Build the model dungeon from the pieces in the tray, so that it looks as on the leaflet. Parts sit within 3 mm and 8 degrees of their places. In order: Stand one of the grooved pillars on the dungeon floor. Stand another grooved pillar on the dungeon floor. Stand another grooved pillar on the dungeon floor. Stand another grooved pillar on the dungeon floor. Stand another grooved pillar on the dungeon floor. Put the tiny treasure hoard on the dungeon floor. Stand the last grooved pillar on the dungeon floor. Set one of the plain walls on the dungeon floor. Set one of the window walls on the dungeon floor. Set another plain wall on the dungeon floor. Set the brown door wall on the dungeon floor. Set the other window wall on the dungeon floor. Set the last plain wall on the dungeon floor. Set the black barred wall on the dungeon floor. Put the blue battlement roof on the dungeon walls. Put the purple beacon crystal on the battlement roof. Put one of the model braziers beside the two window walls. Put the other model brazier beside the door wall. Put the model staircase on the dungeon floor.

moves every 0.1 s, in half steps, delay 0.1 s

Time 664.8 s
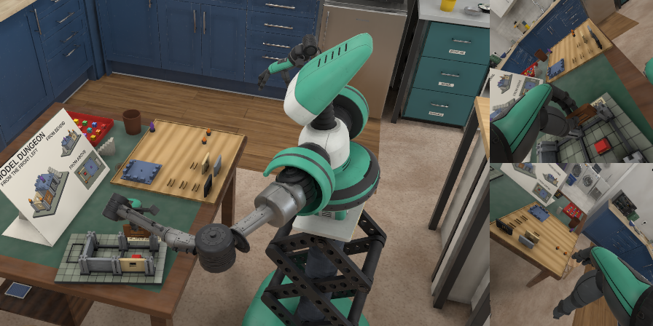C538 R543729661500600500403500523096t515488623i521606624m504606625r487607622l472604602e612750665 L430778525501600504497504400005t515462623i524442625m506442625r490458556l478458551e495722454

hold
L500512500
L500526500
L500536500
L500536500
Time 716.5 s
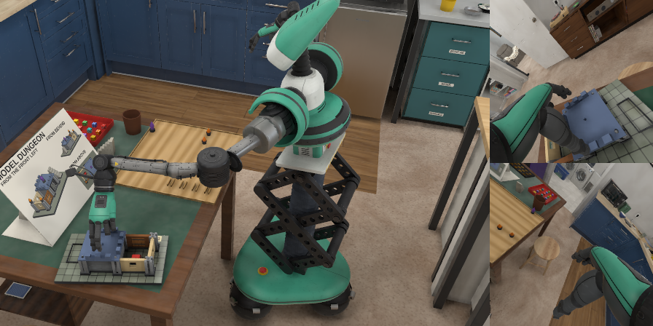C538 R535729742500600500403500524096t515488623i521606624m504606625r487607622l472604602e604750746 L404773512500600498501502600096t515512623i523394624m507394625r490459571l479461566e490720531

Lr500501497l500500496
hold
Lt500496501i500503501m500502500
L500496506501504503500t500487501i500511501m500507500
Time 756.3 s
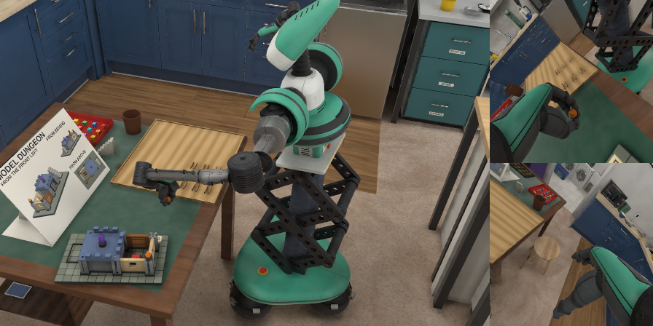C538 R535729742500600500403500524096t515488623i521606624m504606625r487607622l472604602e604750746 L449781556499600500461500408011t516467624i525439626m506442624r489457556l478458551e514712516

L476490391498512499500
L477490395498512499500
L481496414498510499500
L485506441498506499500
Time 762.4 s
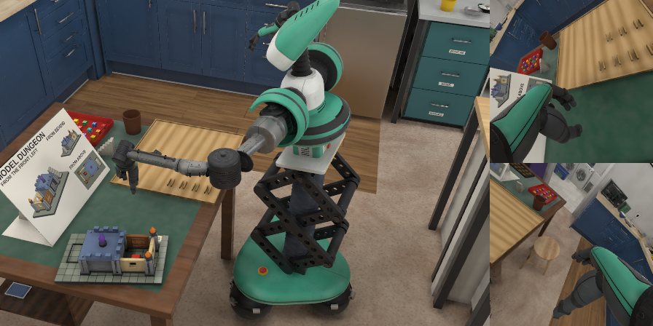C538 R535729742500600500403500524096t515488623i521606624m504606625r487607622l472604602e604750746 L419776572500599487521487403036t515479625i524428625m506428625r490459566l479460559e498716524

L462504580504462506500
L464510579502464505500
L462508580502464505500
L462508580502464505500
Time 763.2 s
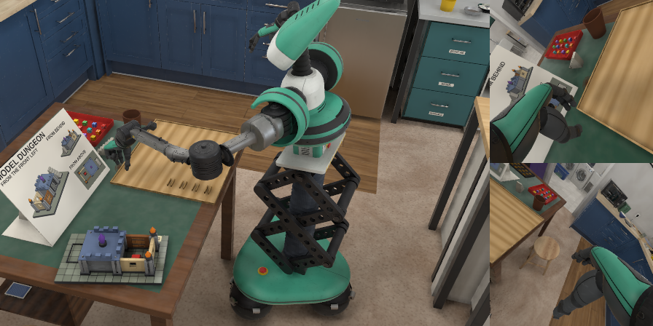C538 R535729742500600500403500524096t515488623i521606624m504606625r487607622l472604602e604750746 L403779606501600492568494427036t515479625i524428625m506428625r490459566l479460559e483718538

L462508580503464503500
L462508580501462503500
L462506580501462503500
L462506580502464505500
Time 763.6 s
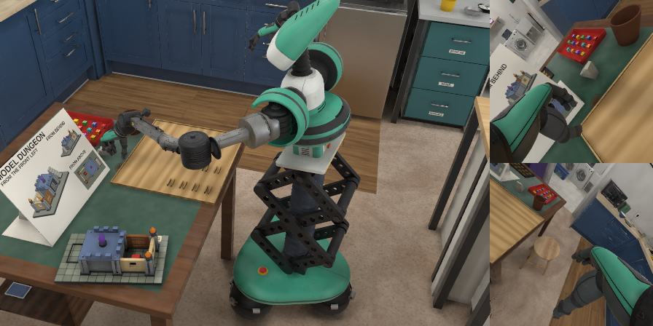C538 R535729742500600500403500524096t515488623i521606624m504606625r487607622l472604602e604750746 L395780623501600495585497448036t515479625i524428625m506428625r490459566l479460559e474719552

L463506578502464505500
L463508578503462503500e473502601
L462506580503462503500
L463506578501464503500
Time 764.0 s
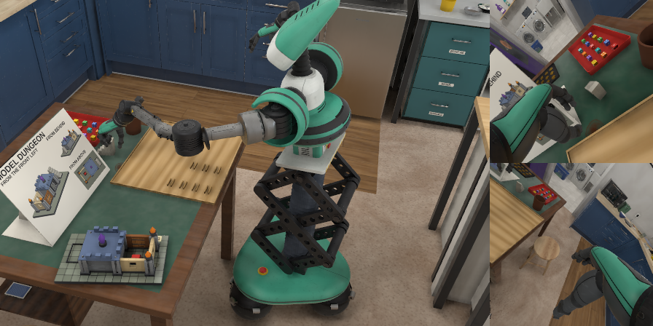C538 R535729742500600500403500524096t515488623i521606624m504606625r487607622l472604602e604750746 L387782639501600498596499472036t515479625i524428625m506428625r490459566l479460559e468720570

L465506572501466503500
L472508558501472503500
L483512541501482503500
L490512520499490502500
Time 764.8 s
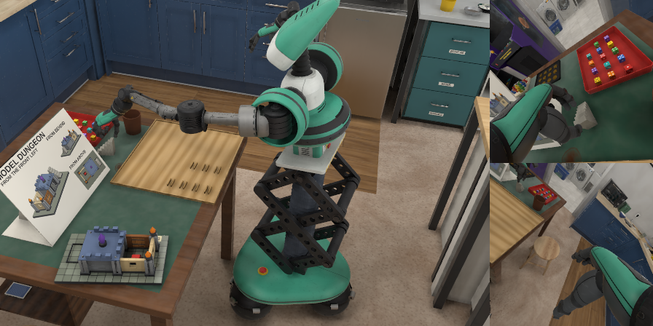C538 R535729742500600500403500524096t515488623i521606624m504606625r487607622l472604602e604750746 L379784657500600500600500500036t515479625i524428625m506428625r490459566l479460559e469723602

hold
L501516498
L501532498t500496500i500503500m500502500
L501540498498498499500t500494500i500505500m500504500
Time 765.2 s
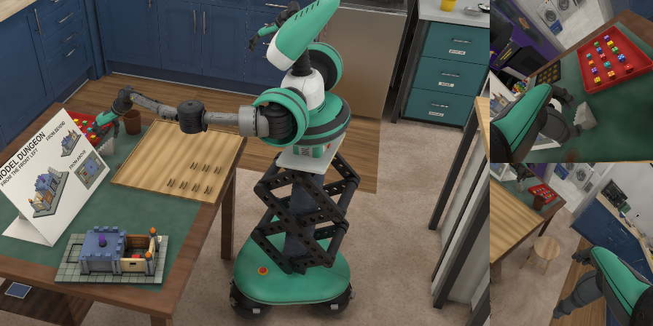C538 R535729742500600500403500524096t515488623i521606624m504606625r487607622l472604602e604750746 L379786657499600500600501499036t515479625i524428625m506428625r490459566l479460559e469724602

L500536500i500505500m500504500
L502522501499500502500t500496500i500504500m500504500
Lt500497499i500502500m500501500
Lt501490498i499505499m500504499r500500498l500500499
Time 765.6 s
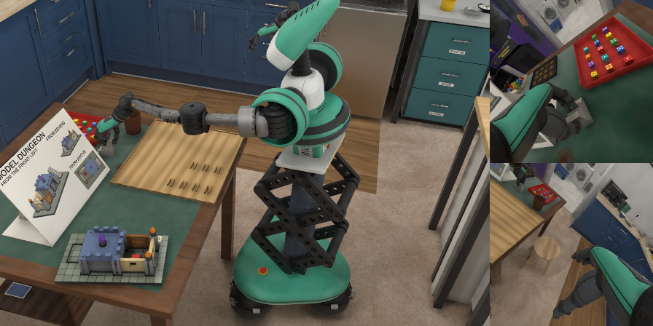C538 R535729742500600500403500524096t515488623i521606624m504606625r487607622l472604602e604750746 L379793657499600499600501500026t515473625i524433625m506432625r490459566l479460559e470727605

Lt502482495i499508498m500507498r500500497l500500497
Lt502480494i499510497m500509497
Lr500500497
Lt502481494i499511497m500509497r500500497l501499498
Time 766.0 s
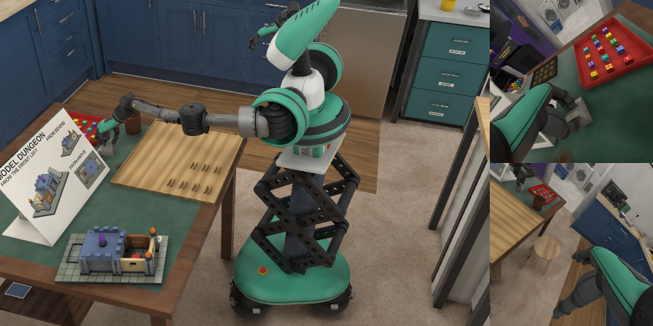C538 R535729742500600500403500524096t515488623i521606624m504606625r487607622l472604602e604750746 L379793657499600499600501500019t515469624i524435625m506435625r490459564l478460557e470727605

L500500500l501499498
Lr500500497l501499498
hold
Lt502480493r500499497l500500498
hold
L500502500
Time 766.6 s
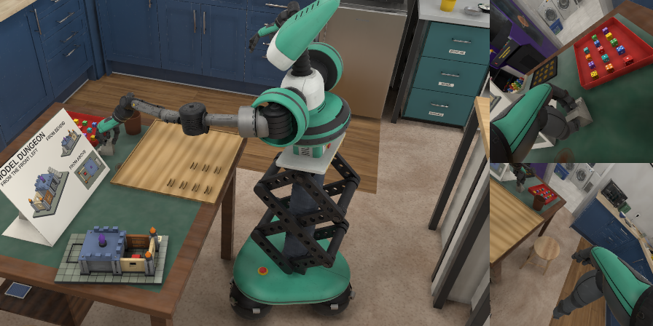C538 R535729742500600500403500524096t515488623i521606624m504606625r487607622l472604602e604750746 L379793657499600499600501500019t515469624i524436625m507435625r490459559l479459553e470727605

Lr500499498l500499498
hold
hold
L500484500
L503464499
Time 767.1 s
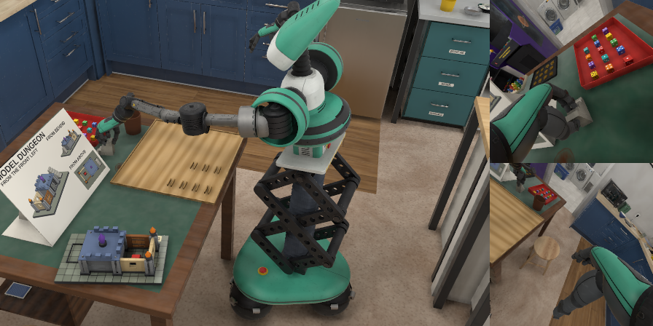C538 R535729742500600500403500524096t515488623i521606624m504606625r487607622l472604602e604750746 L379793657499600499600501500019t515469624i524436625m507435625r490458557l478458551e470727605

L511442493500508500500r500499499
L525436484501518498500e481462414
L539450474501528498500
L550472469501534498500
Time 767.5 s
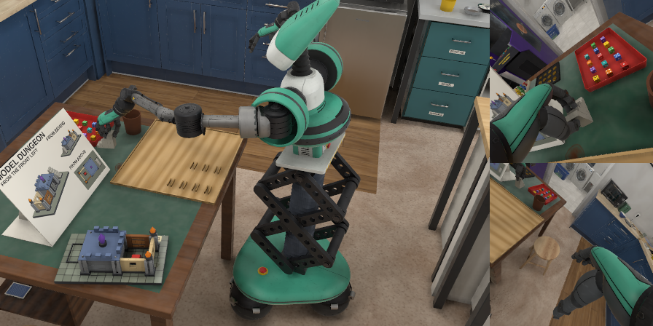C538 R535729742500600500403500524096t515488623i521606624m504606625r487607622l472604602e604750746 L382782655499600499600501491019t515469624i524436625m507435625r490457556l478458551e467722595

L555484467501536498500
L554484469501538498500
L551484466501538498500
L548486462501538496500
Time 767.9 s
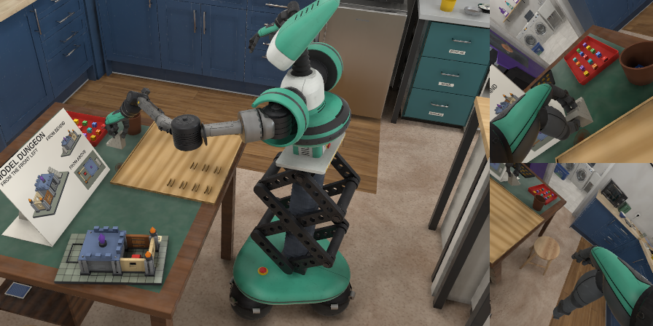C538 R535729742500600500403500524096t515488623i521606624m504606625r487607622l472604602e604751746 L394778649499600499594501466019t515469624i524436625m507435625r490457556l478458551e467720573

L540486455501536496500e520488429
L531486450501536498500
L522484442501538498500
L515486435501538498500
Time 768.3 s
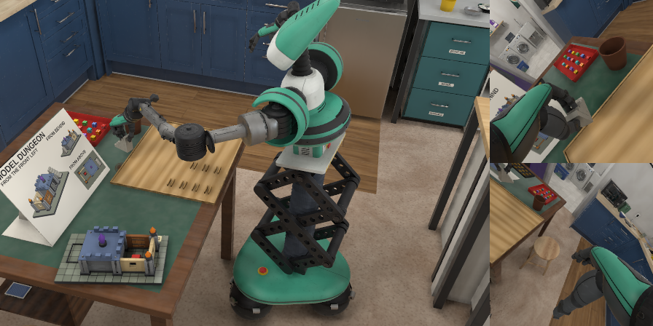C538 R535729742500600500403500524096t515488623i521606624m504606625r487607622l472604602e604750746 L401775639499600500582501443019t515469624i524436625m507435625r490457556l478458551e471718558

L509486431501538498500
L504486427501538498500
L500486425501538498500
L500486425500538500500
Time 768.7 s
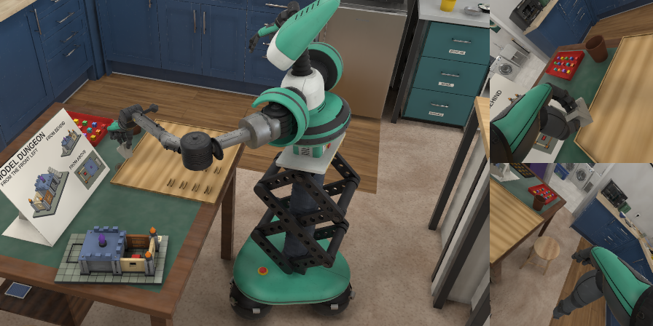C538 R535729742500600500403500524096t515488623i521606624m504606625r487607622l472604602e604750746 L403772624500600500563500423019t515469624i524436625m507435625r490457556l478458551e477718547

L502486426502538501500
L502484426501536498500
L502486426501536498500
L502484426500536500500
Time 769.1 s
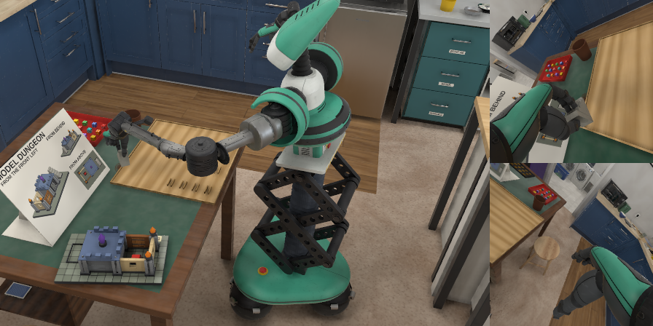C538 R535729742500600500403500524096t515488623i521606624m504606625r487607622l472604602e604750746 L403769609500600500541500409019t515469624i524436625m507435625r490457556l478458551e481718541

L502486426500538500500t503481493m499509496
L501486428500538500500
L500488430500534500500e496494505
L500488436500530500500e493490508
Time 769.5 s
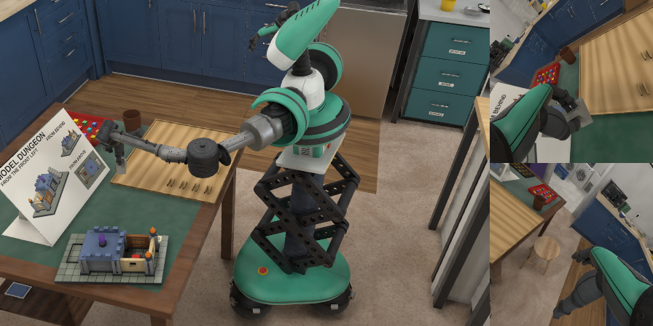C538 R535729742500600500403500524096t515488623i521606624m504606625r487607622l472604602e604750746 L403766593499600501515501401019t516469624i524436625m506435625r490457556l478458551e482718539

L501488451500524500500
L503494469498518499500
L501496485
hold
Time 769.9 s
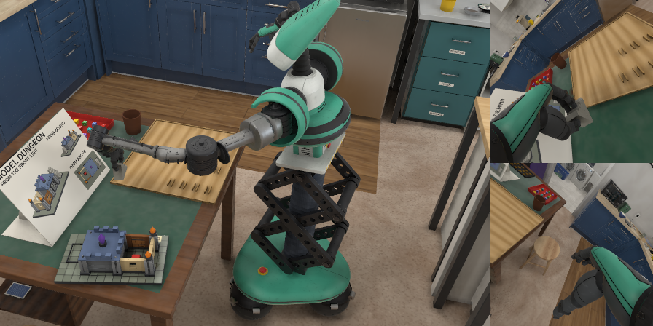C538 R535729742500600500403500524096t515488623i521606624m504606625r487607622l472604602e604750746 L404765584500600501499501400019t516469624i524436625m506435624r490457556l478458551e481717541

hold
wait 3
L499500497
hold
hold
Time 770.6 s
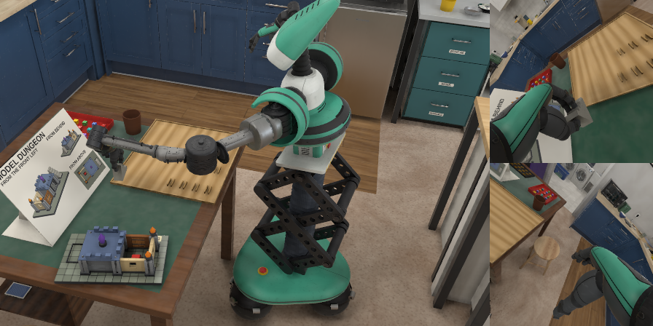C538 R535729742500600500403500524096t515488623i521606624m504606625r487607622l472604602e604750746 L404765584500600500499500400019t516469624i524436625m506435624r490457556l478458551e481717541

hold
B500502500
B500508500
B499516501
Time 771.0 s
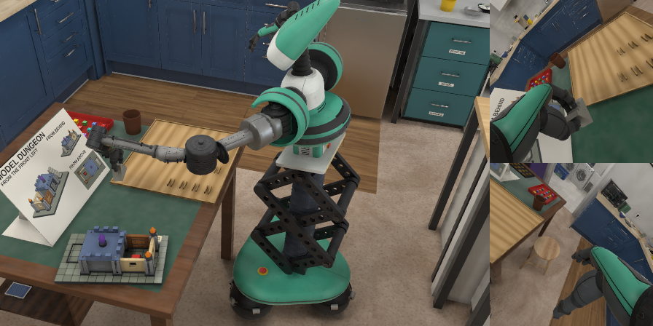C538 R535729741500600500403500524096t515488623i521606624m504606625r487607622l472604602e604750746 L403765583500600500499500400019t516469624i524436625m506435624r490457556l478458551e481717541

B498525501
B497534502
B496541502
L500500496 B496547502
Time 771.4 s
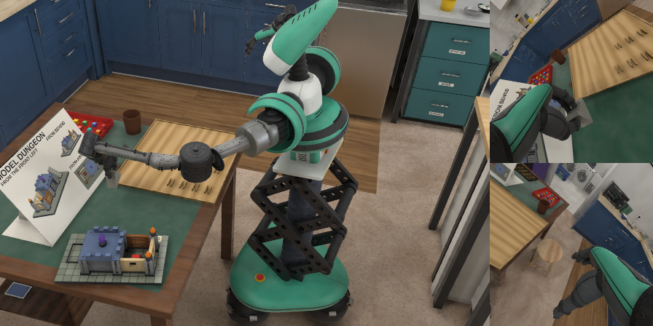C538 R531729730500600499403500523096t515488623i521606624m504606625r487607622l472604602e600750736 L399765571500600500500500400019t516469624i524436625m506435624r490457556l478458551e477717531

B496551502
B495555503
Lt501481494 B495557503
B495558502
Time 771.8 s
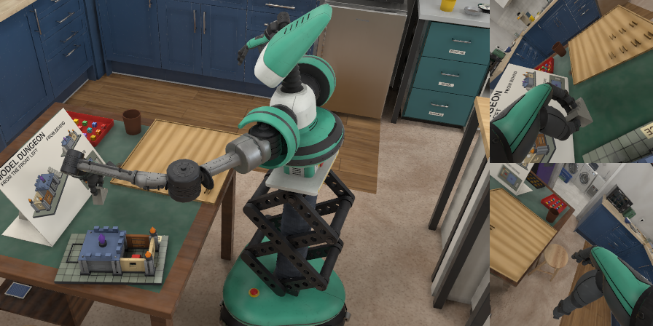C538 R522729709500600499403500522096t515488623i521606624m504606625r487607622l472604602e592750717 L392765549500600500500500400019t516469624i524436625m506435624r490457556l478458551e471717511

B495556502
B495554503
B496550503
B496544502
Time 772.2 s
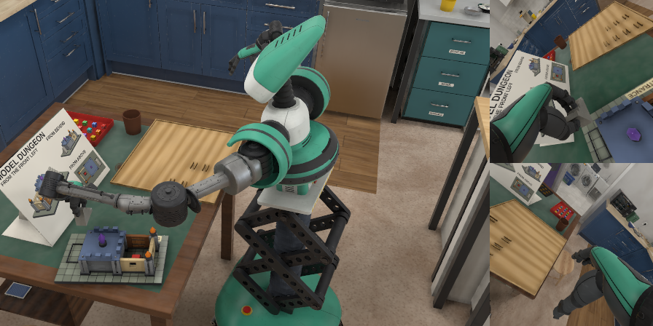C538 R513729686500600500402500522096t515488623i521606624m504606625r487607622l472604602e583750694 L385765526500600500501500400019t515469624i524436625m506435624r490457556l478458551e464717488

B497537502
B498530501
B498522501
B499513501
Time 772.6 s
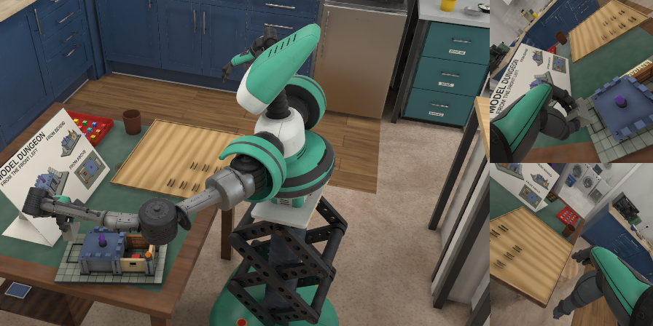C538 R508729672500600500402500521096t515488623i521606624m504606625r487607622l472604602e577750679 L380765511500600500502500400019t515469624i524436625m506435624r490457556l478458551e458717472

hold
hold
hold
hold
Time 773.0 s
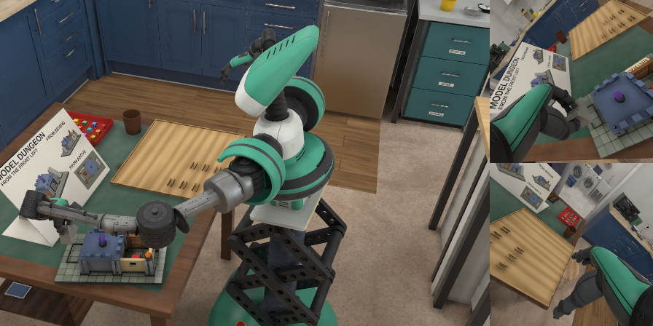C538 R507729670500600500402500521096t515488623i521606624m504606625r487607622l472604602e576750676 L379765509500600500502500400019t515469624i524436625m506435624r490457556l478458551e458717468

hold
hold
hold
hold
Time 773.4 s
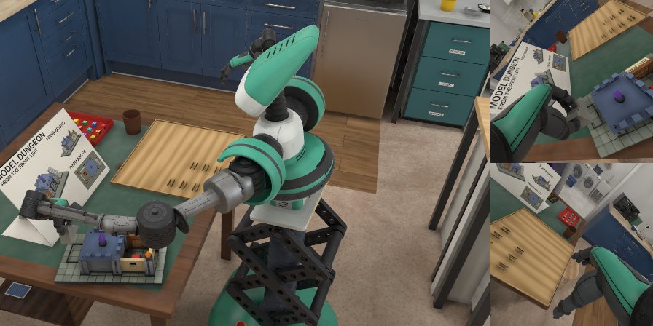C538 R507729670500600500402500521096t515488623i521606624m504606625r487607622l472604602e576750676 L379765509500600500502500400019t515469624i524436625m506435624r490457556l478458551e458717468

L499512502
L499526504
L497546508
L497560509500502500500
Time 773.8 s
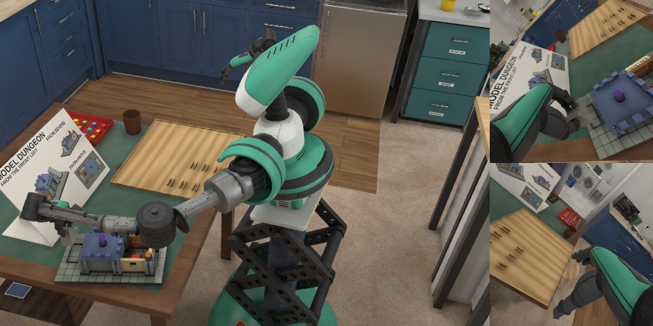C538 R507729670500600500402500521096t515488623i521606624m504606625r487607622l472604602e576750676 L379769509500600500502500400019t515469624i524436625m506435624r490457556l478458551e457718469

L497568509
L497564509
L497550508
L499534504
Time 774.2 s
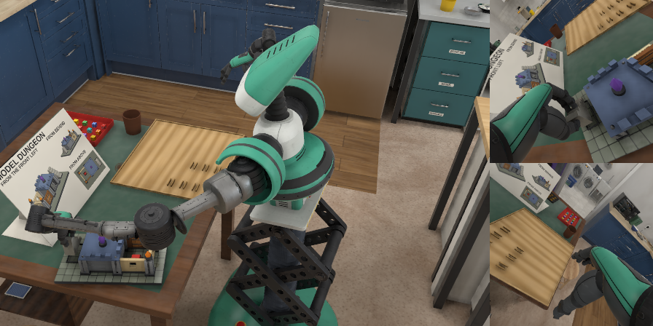C538 R507729670500600500402500521096t515488623i521606624m504606625r487607622l472604602e576750676 L378782511500600500501500400019t515469624i524436625m506435624r490457556l478458551e456722472

L500516500
hold
hold
hold
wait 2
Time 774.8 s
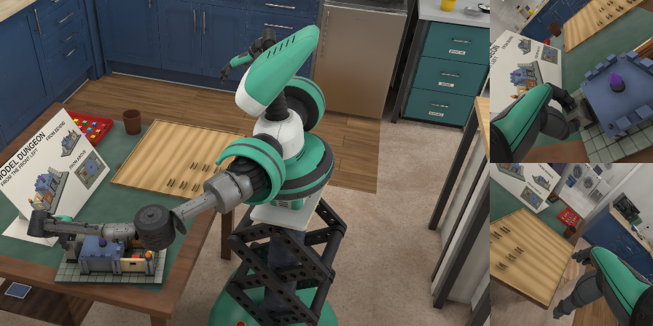C538 R507729670500600500402500521096t515488623i521606624m504606625r487607622l472604602e576750676 L378786512500600500501500400019t515469624i524436625m506435624r490457556l478458551e455724473

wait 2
L503506499500498500500
L503512497502496501500
L503514499502496501500
L500512500
L500510500
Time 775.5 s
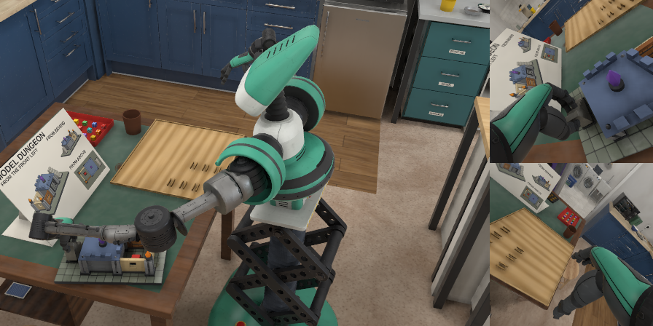C538 R507729670500600500402500521096t515488623i521606624m504606625r487607622l472604602e576750676 L379788511500600501503501400019t515469624i524436625m506435624r490457556l478458551e456725472

L500508500t503481494
L500506500
hold
hold
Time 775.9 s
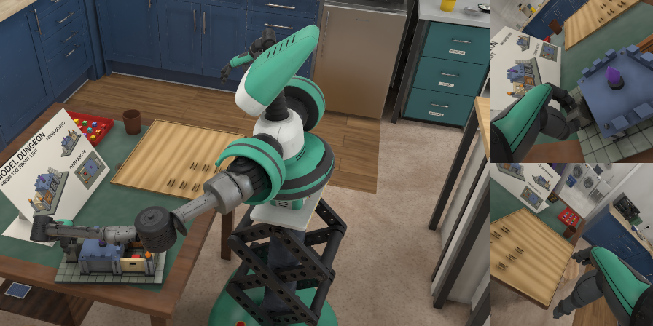C538 R507729670500600500402500521096t515488623i521606624m504606625r487607622l472604602e576750676 L379790511500600501503501400019t516469624i524436625m506435624r490457556l478458551e456726472

Lt501490497i499506498m500504498
L500500500t499500500i500501500m500501500
Lt500501500i500499500m500499500
Lt500501500i500498500m500498500
Lt500501500i500497500m500498500
Lt500502500i500497500m500497500
Lt500510500i500490500m500492500r500501504l500501503
Li500489500
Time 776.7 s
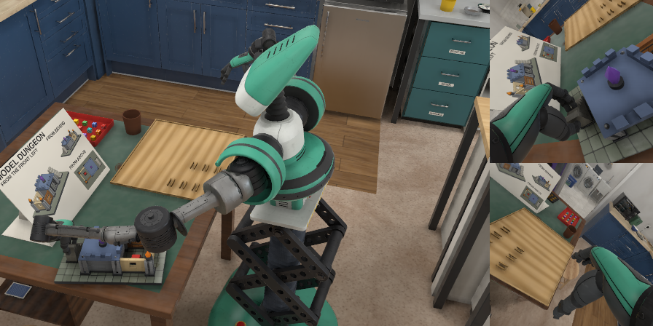C538 R507729670500600500402500521096t515488623i521606624m504606625r487607622l472604602e576750676 L379790511500600501503501400025t515472624i524433625m507432625r490457556l478458551e456726472

Li499489500r500502507l501502506
Li499497500m500498501
Li500501500r500499503l500500503
Li500503500r500500502l500500502
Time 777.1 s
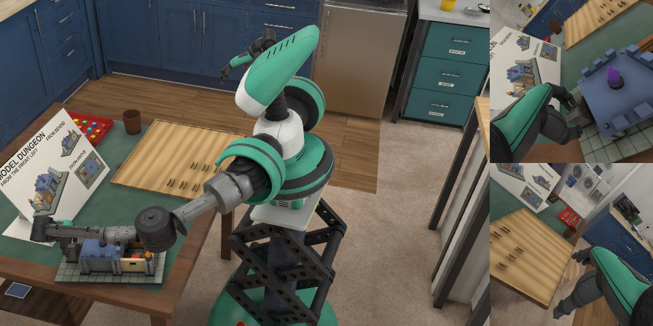C538 R507729670500600500402500521096t515488623i521606624m504606625r487607622l472604602e576750676 L379790511500600501503501400043t515481624i523422625m507425625r490459563l479460557e456726472

L502490501r500500502l500500502
L502474501r500501502
L501450498
L501428498e504470489
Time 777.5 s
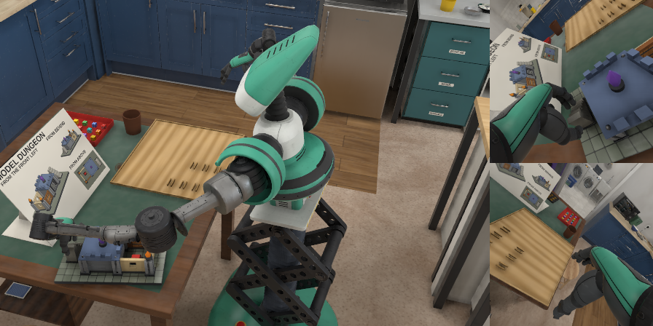C538 R507729670500600500402500521096t515488623i521606624m504606625r487607622l472604602e576750676 L379786512500600501503501400043t515482624i523424625m507425626r490459565l478460559e456725471

L500412500
L502402501
L503400503
L504400512
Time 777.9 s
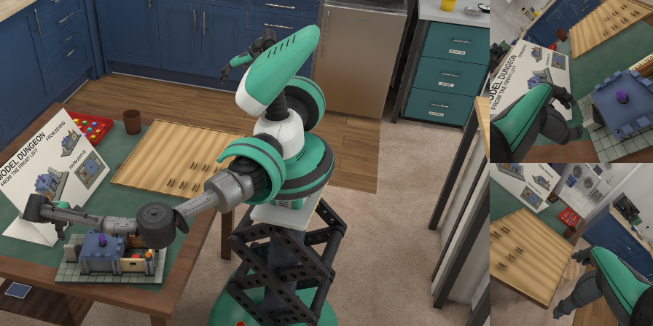C538 R507729670500600500402500521096t515488623i521606624m504606625r487607622l472604602e576750676 L379767511499600501503501400043t515482624i523424625m507425626r490459566l478460559e457719469

L507410528t500506500i500494500m500494500
L513428545t500512500i500489500m500489500
L515452552t500515500i500486500m500485500
L511472545e496488505
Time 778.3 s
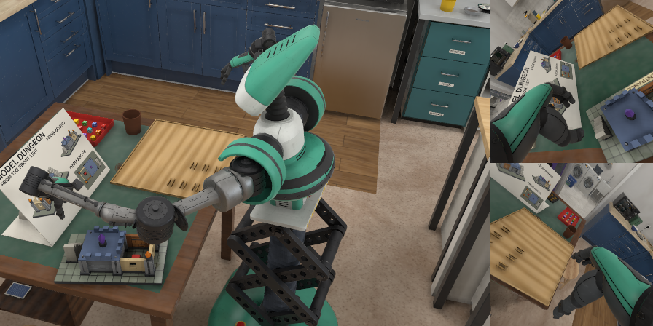C538 R507729670500600500402500521096t515488623i521606624m504606625r487607622l472604602e576750676 L381750518499600501503501400058t515489624i523417625m507417626r490459566l478460559e457714469

L507488528
L504496512
hold
hold
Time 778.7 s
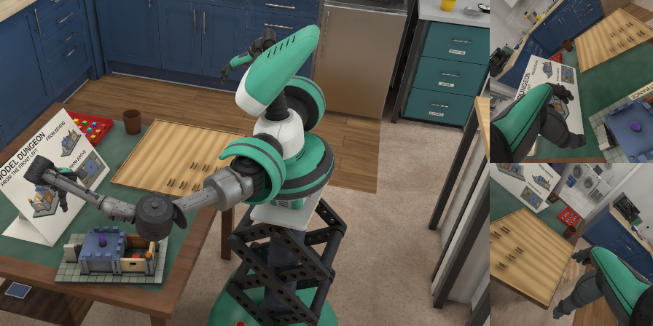C538 R507729670500600500402500521096t515488623i521606624m504606625r487607622l472604602e576750676 L382748524499600501503501400074t515497624i523410625m507409626r490459566l478460559e456713470

hold
hold
hold
hold
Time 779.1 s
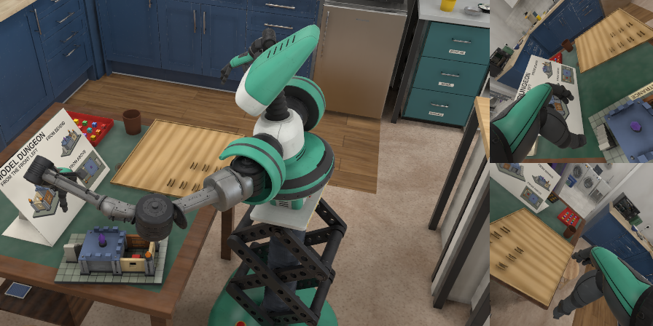C538 R507729670500600500402500521096t515488623i521606624m504606625r487607622l472604602e576750676 L382748524499600501503501400074t515498624i523410625m507409626r490459566l478460559e456713470

hold
hold
hold
hold
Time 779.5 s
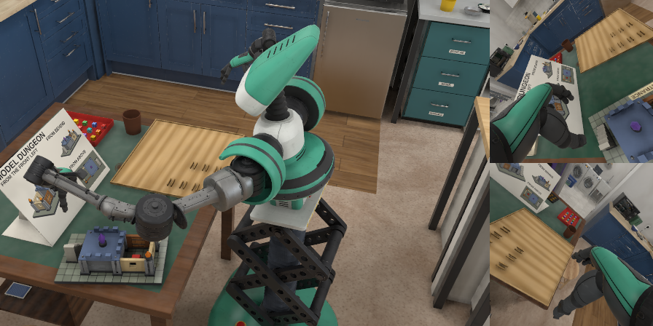C538 R507729670500600500402500521096t515488623i521606624m504606625r487607622l472604602e576750676 L382748524499600501503501400074t515498624i523410625m507409626r490459566l478460559e456713470

done
